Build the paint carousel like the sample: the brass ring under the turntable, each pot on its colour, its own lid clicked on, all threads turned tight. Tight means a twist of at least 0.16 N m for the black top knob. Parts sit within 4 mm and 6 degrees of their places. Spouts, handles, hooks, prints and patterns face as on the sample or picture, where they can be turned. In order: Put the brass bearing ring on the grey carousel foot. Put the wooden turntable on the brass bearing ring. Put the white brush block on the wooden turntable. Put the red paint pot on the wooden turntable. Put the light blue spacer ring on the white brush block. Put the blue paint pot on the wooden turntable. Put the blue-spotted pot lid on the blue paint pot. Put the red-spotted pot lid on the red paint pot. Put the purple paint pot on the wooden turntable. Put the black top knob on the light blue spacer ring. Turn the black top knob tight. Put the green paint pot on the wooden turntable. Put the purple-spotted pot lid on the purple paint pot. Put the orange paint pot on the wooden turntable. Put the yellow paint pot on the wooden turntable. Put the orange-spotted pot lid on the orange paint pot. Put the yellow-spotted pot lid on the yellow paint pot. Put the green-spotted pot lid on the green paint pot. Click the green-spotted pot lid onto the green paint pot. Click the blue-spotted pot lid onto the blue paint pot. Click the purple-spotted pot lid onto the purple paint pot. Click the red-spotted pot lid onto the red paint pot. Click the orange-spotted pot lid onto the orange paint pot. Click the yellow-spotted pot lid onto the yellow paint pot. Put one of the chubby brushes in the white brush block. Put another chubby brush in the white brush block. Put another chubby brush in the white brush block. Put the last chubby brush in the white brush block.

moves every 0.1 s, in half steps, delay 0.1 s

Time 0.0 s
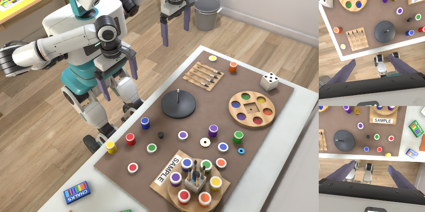C551 R453685425500600500433500426128e381631408 L507686498499600499433499426128e508631573

hold
B500500498
B501500493
B502500485
B503500477
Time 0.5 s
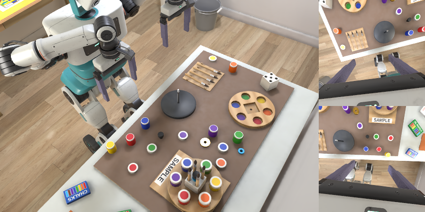C551 R452685424500600500432500427128e380631408 L507686497499600499432499427128e509631572

B504500470
L500500498 B505500463
R498500498 B505500456
B506500450
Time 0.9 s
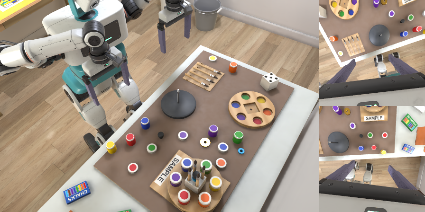C551 R444685418500600500425500434128e372631409 L505686484499600500425499434128e514631560

R498500500 L498500500 B507499445
B508499439
B509499434
B509500430
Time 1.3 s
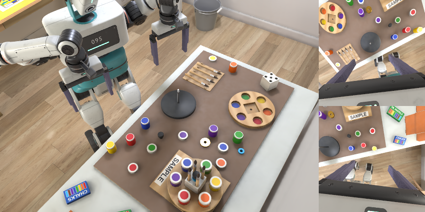C551 R427685409500600500414500449128e355631413 L499686464499600500414499449128e521631538

B509500426
B509499423
B510499421
R498500500 L498500498 B510499419
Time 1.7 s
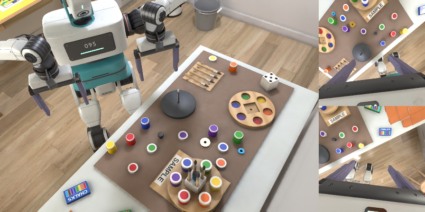C551 R403685403500600500405500470128e335631423 L486686439499600500405499470128e524631507

B511499418
B511499418
B510500418
B510500419
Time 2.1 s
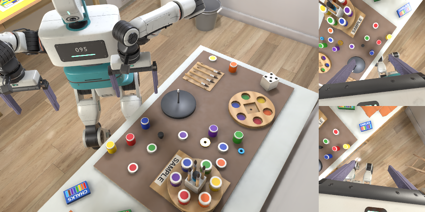C551 R376685402500600500400500494128e315631438 L466686416499600500400499495128e520631473

B510499420
B510499423
B509499426
B509499430
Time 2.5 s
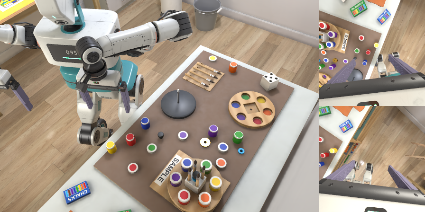C551 R351685408500600500402500519128e300631458 L441686400500600500402499519128e507631441

B508500434
B508500439
L502500500 B507500444
B506499450
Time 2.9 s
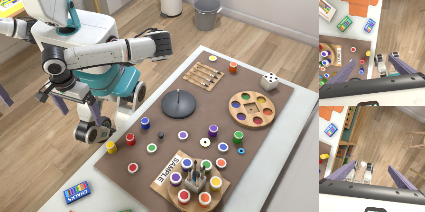C551 R332685417500600500407500538128e292631477 L419686391500600500407499538128e491631418

B505499456
R502500500 B505500463
R502500498 L502500500 B504500470
B503500477
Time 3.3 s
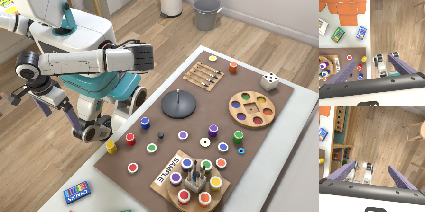C551 R321685425500600500413500549128e289631490 L404686388500600500413499549128e478631405

B502500484
L502498500 B501500492
R502500498 L502500500 B498500498
B489500500
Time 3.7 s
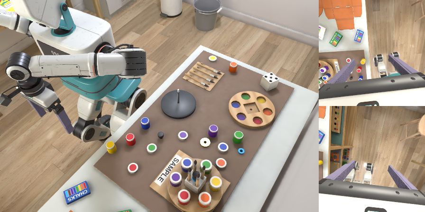C551 R318685427500600500415500553128e288631495 L399686388500600500415499553128e473631400

B477500500
B465500500
B455500500
B447500500
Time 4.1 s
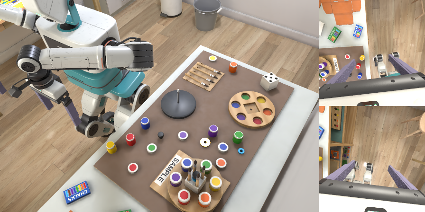C551 R324686437500600500415500553128e293631503 L405686398500600501415499553128e477631408

B441500500
B437500500
B436500501
B438500501
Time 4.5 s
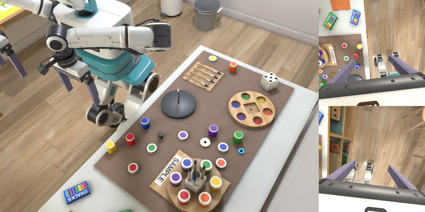C551 R338685459500600500415500553128e307631524 L420686420499600500415499553128e491631429

B442500500
B447500500
B454500500
B464500500
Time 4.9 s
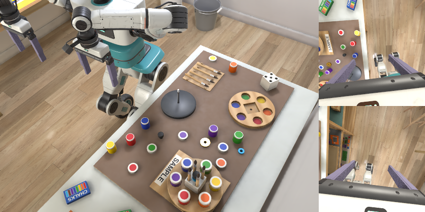C551 R352685481500600500415500553128e320631546 L433686442499600500415499553128e505631452

B476500500
B488500500
B497500503
B501500510
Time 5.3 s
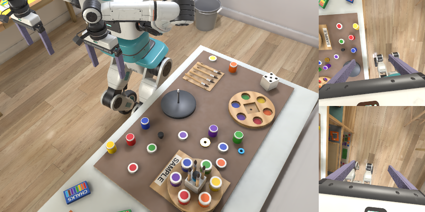C551 R357685489500600500415500553128e327631556 L438686450499600500415499553128e511631462

B503500521
L502500500 B504500533
B504500544
B505501553
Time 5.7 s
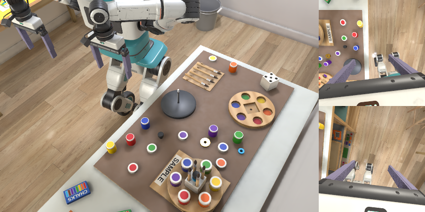C551 R361685481500600500411500546128e326631548 L446686448499600500411499546128e516631465

L502500500 B506501560
R502500498 B507500567
L502500500 B507500572
B508501575
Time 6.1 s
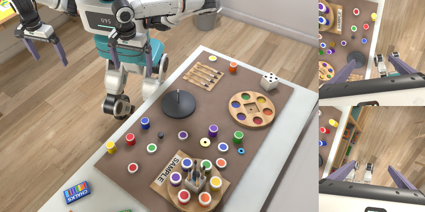C551 R377685464500600500404500528128e329631525 L466686449499600500404499528128e531631478

B508501577
B508500577
R500500500 B508500575
B508501572
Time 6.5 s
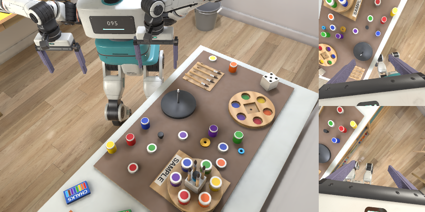C551 R399685449500600500400500505128e339631497 L490686455499600500400499505128e546631499

B507501567
B507500560
B506500552
B505500543
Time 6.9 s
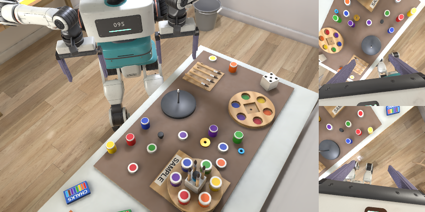C551 R421685440500600500401500485128e353631474 L508686464499600500401499485128e555631519

R498500500 B503500532
L498500500 B502500521
B501500510
R498500500 L498500498
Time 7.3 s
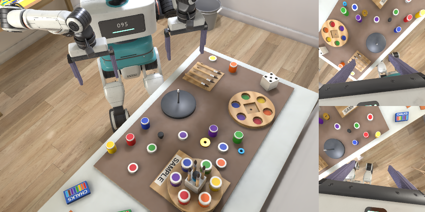C551 R430685438500600500403500476128e361631464 L516686469499600500403499476128e558631529

hold
hold
hold
L505510488498502500460
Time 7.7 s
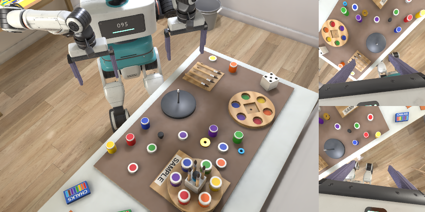C551 R430685438500600500403500476128e361631464 L515686468499600500403499476128e558631529

L508522474496504500460
L513540453494506498460
L518554437490506497500
L521562427488508497460e502518470
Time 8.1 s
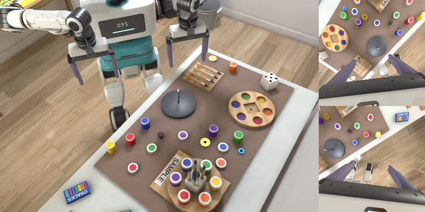C551 R430685438500600500403500476128e361631464 L518692461500600497402500480115e558633526

L523564423488510497460e500520468
L523566421488510499469e500524464
L523568421488508499500
L523566421486508497500
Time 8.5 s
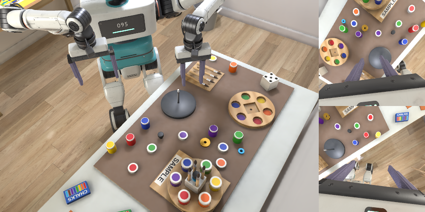C551 R430685438500600500403500476128e361631464 L522707444501599489401499486057e558638519

L523564421486510497500
L521564421486510499500
L521566421486510499500e492532463
L521566421486510499500e490532463
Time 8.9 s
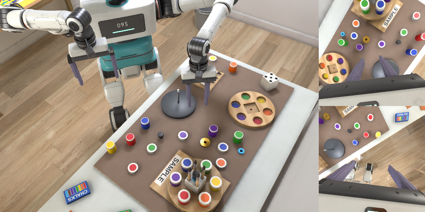C551 R430685438500600500403500476128e361631464 L527721427501598480400499493057e558645510

L521564421486508499500
L521566425486508499500
L521566429488510499500
L516558439488508499500
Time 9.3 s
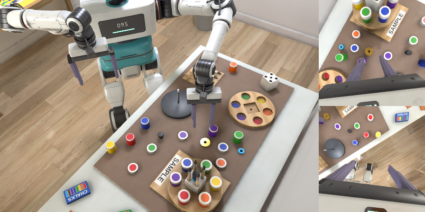C551 R430685438500600500403500476128e361631464 L532736411500596471400500500057e555654501

L511548453490506499500
L506536472
L503526488496502502500
hold
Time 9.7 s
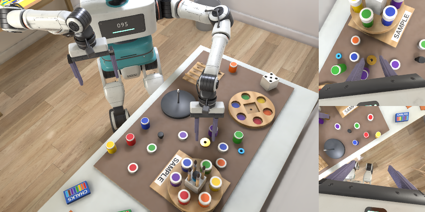C551 R430685438500600500403500476128e361631464 L534746402499594467400500504057e553662495

L500502500
hold
hold
L502500500
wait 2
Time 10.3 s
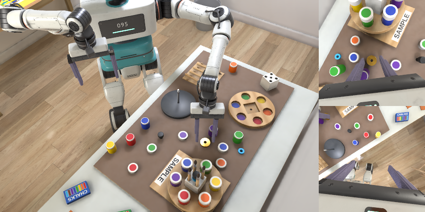C551 R430685438500600500403500476128e361631464 L534747402498594466400500505057e553663495

hold
L502508498500498498500
L504514498
L504518498
L502518500
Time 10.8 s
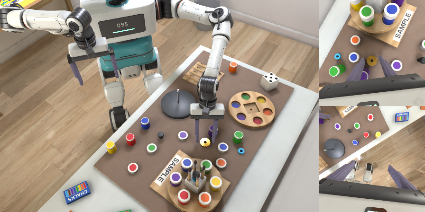C551 R430685438500600500403500476128e361631464 L535748402499594466400500504057e553664495

L500518500
L500516500
hold
L500502500
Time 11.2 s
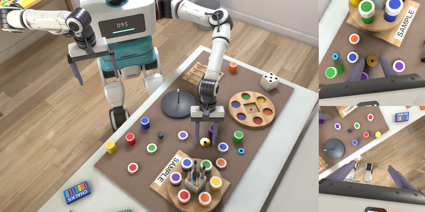C551 R430685438500600500403500476128e361631464 L535752402499594466400500504057e553666494

L498500500500500500460
L500500500500500500460
L500500500500500500460
hold
L500500500500500500460
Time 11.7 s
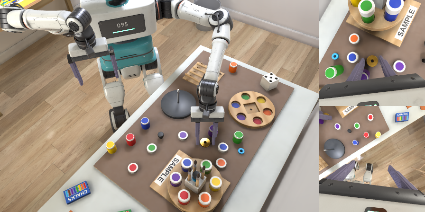C551 R430685438500600500403500476128e361631464 L535752402499594466400501504044e553666494

L500500500500500500490
L500498500500500500490
L500482502500500500490
L496462506
L486442525500498500500
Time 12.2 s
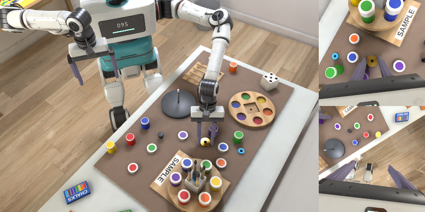C551 R430685438500600500403500476128e361631464 L535751402499594466400500504043e553665494

L475430548500496500500
L465432568500496500500
L459442579502496500500
L456452587502496500500
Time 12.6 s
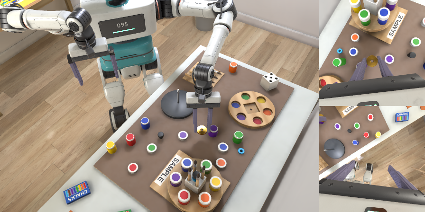C551 R430685438500600500403500476128e361631464 L530737411500594465400501502043e557656502

L454456591502496502500e517462551
L452460591502494502500e513464549
L452462591502494500500e511470547
L452466591502496500500e509474543
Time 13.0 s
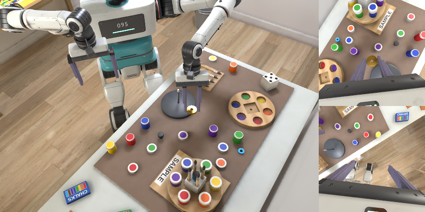C551 R430685438500600500403500476128e361631464 L520727431501594465400500498043e562647514

L454468591502496500500e505476538
L458476581502496500500e504480532
L466488566e501486522
L477504539
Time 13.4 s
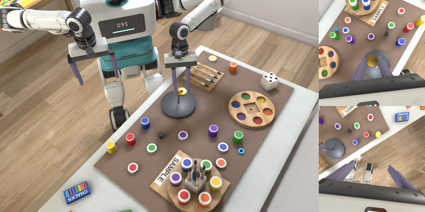C551 R430685438500600500403500476128e361631464 L509720452503594465400501494043e563642524

L491518515
L498516504
hold
hold
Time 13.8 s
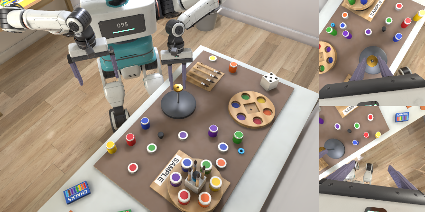C551 R430685438500600500403500476128e361631464 L507723455502594466400501494043e563642523

hold
L500500500500498500500
hold
hold
L500502500
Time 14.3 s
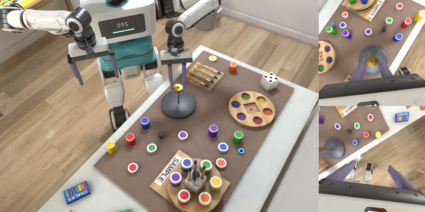C551 R430685438500600500403500476128e361631464 L507723455503594466400500494043e563642523

L502508498500502502500
L502514498
L502516500
L500520500
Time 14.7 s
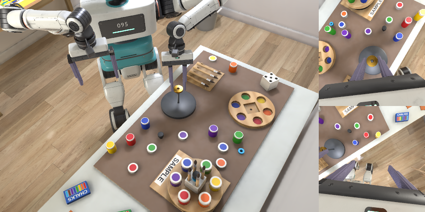C551 R430685438500600500403500476128e361631464 L508725455501594466400500494043e564643523

L498528500
L500546500
L500564500e508538476
L500574500e506546470
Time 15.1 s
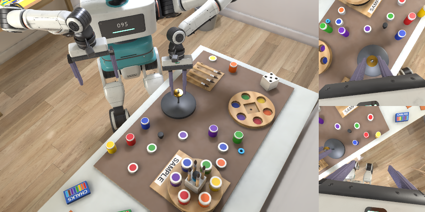C551 R430685438500600500403500476128e361631464 L508733455502594466400500494043e564646521

L498574500e508548472
L498554500e507540480
L500530500498500500510e505528490
L500512500e504516498
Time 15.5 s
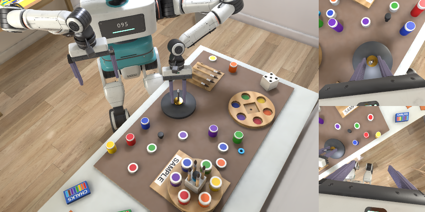C551 R430685438500600500403500476128e361631464 L508747455502594466400500494043e566656515

Le500504500
hold
hold
L500500500
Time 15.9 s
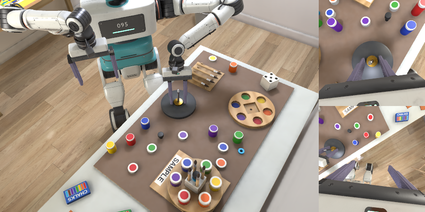C551 R430685438500600500403500476128e361631464 L507748455502594465400500494053e566657515

L500498500
L500484500502498500500
L502464500
L504438500504494500500
L510416501506488500500
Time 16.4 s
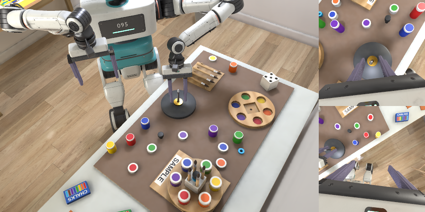C551 R430685438500600500403500476128e361631464 L508742455502594466400500493053e566656516

L520406499508484501500
L534408498510484501500
L554422496510484503500e506480536
L575442493510484503540
